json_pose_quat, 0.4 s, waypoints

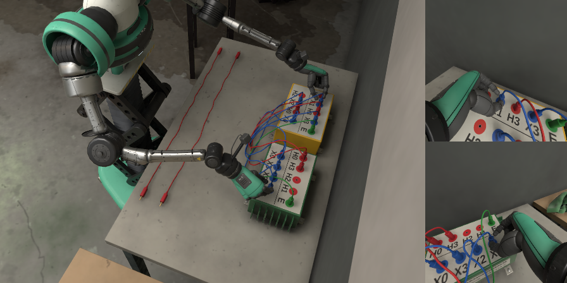R 638 -246 140, 44 50 -75, 76 -66 1, 7, tips 15 31 124, 15 61 126, 6 46 62, -10 43 55, -22 42 50. L 719 199 137, 42 -52 -75, -77 -63 1, 8, tips 15 -30 124, 16 -60 126, 6 -46 62, -10 -44 56, -23 -42 50. Base. Camera 666 -858 1209, -19 54 -82, 94 35 1
{"right": {"position": [0.638, -0.246, 0.140], "rotation": [0.146, -0.850, -0.389, -0.325], "gripper": 0.007, "thumb": [0.015, 0.031, 0.124], "index": [0.015, 0.061, 0.126], "middle": [0.006, 0.046, 0.062], "ring": [-0.010, 0.043, 0.055], "little": [-0.022, 0.042, 0.050]}, "left": {"position": [0.719, 0.199, 0.137], "rotation": [0.155, 0.845, -0.399, 0.321], "gripper": 0.008, "thumb": [0.015, -0.030, 0.124], "index": [0.016, -0.060, 0.126], "middle": [0.006, -0.046, 0.062], "ring": [-0.010, -0.044, 0.056], "little": [-0.023, -0.042, 0.050]}, "base": [0.000, 0.000, 0.000]}

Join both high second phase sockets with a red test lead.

{"right": {"position": [0.586, -0.271, 0.190], "rotation": [0.088, -0.856, -0.444, -0.247], "gripper": 0.010, "thumb": [0.015, 0.030, 0.124], "index": [0.015, 0.063, 0.126], "middle": [0.006, 0.044, 0.069], "ring": [-0.010, 0.040, 0.061], "little": [-0.021, 0.040, 0.053]}, "left": {"position": [0.658, 0.242, 0.187], "rotation": [0.098, 0.851, -0.453, 0.246], "gripper": 0.010, "thumb": [0.016, -0.029, 0.124], "index": [0.015, -0.064, 0.126], "middle": [0.006, -0.043, 0.070], "ring": [-0.010, -0.042, 0.062], "little": [-0.021, -0.039, 0.056]}}
